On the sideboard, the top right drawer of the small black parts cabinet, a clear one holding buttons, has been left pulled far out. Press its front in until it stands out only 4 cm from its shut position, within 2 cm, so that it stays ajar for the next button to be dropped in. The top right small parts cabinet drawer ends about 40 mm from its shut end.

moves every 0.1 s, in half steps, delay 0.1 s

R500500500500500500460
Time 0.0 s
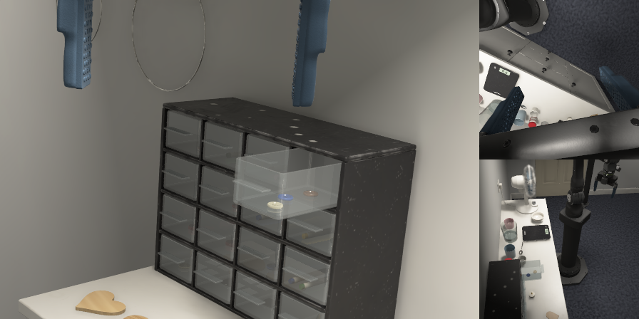C514 R495519358500600500400500504110

R500504508502502500460
R499512524504504498460
R498524552506508496500
R495538580512512494460
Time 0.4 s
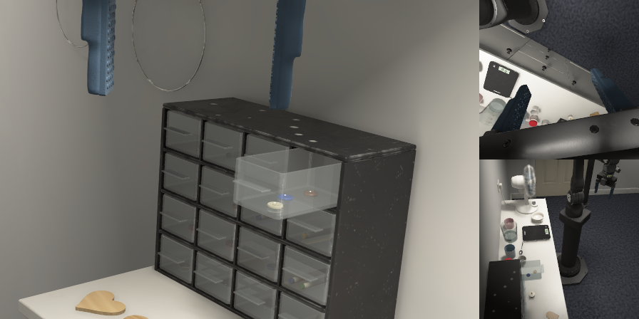C514 R495521362501600502400500506076

R496546598516514493460
R496550604516516491460
R496550606516518493460
R496550604518516493460
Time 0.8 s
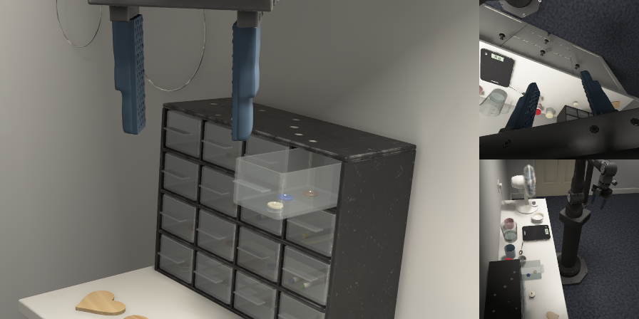C514 R494531382507599511402505517049

R498550606518516493461
R498548606518516493500
R498548608518516493500
R498548606518516493500
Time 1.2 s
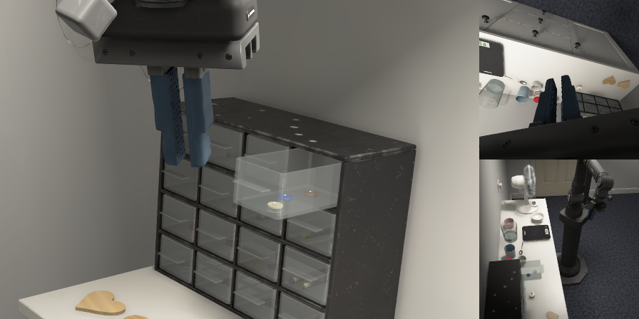C514 R494541404514597522405507530000

R498548604518516493500
R500546604518516493500
R500546604516516493500
R502548606516518491500
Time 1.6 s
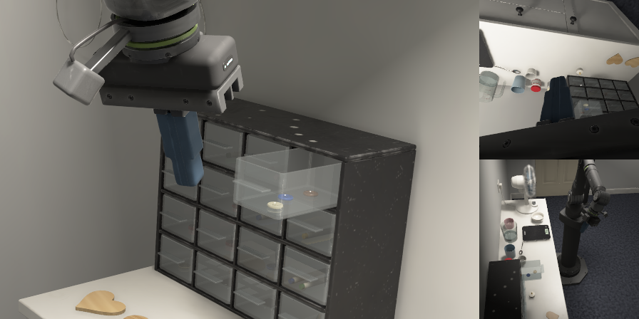C514 R494551426522592531409508542000

R502548606518516491500
R504546606518516493500
R504546606518516493500
R504546604518516493500
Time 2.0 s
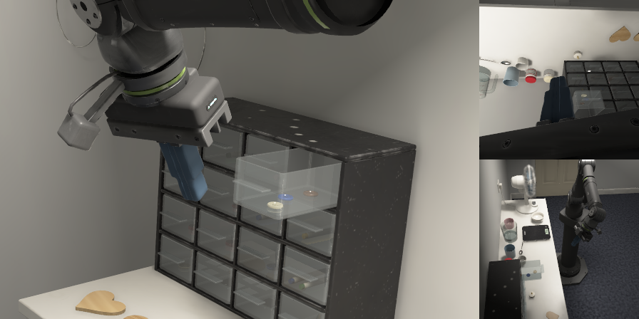C514 R494561448532587538416508553000

R506546606518516493500
R510542600518516493500
R514542603518516493500
R516542605516516493500
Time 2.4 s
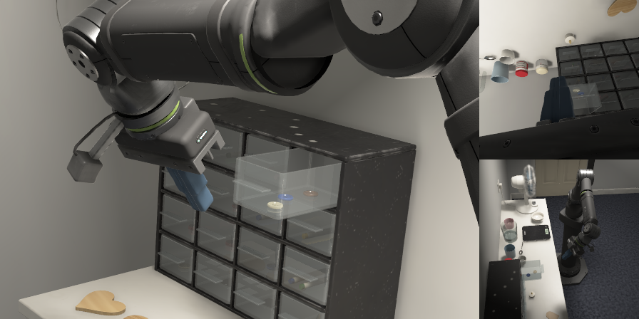C514 R496570470542580544423505564000

R520538595516514493500
R527534587514514493500
R524520561512510494500
R521514539508506496500
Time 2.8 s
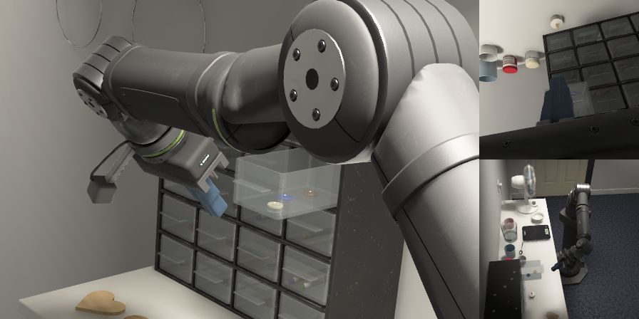C514 R501578489550573547431502572000

R513504519
hold
R500498502502500500500
hold
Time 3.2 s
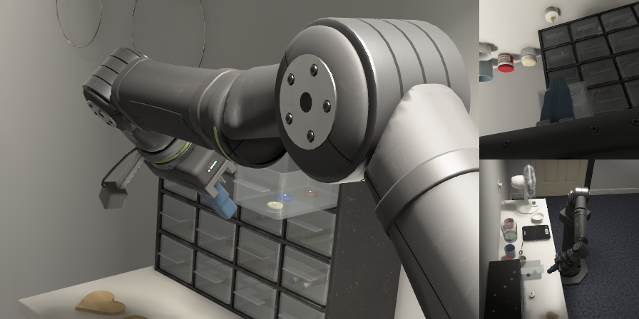C514 R503579493552571548432500573000

hold
R504500504
R512500510
R523500519
R531500527
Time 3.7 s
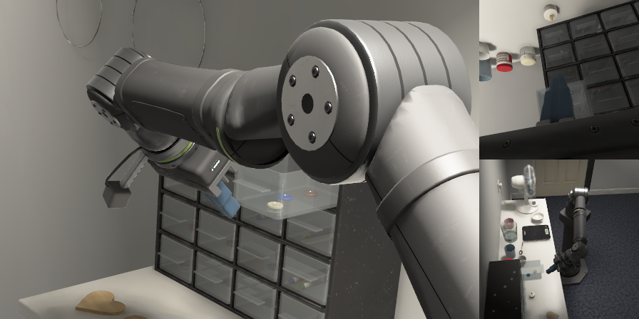C514 R504579494552571548432500573000

R535500533
R535502533
R537500533
R537500533
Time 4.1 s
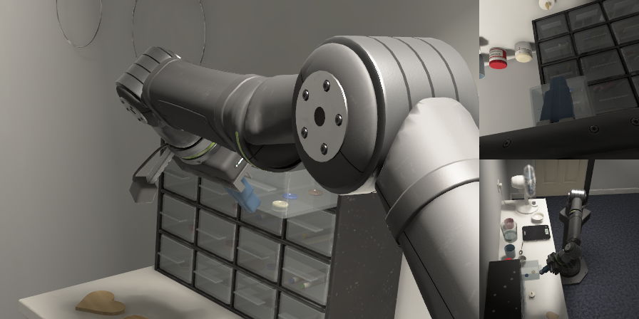C514 R512579501552571548432500574000

R535500531
R533500529
R527500525
R523500521
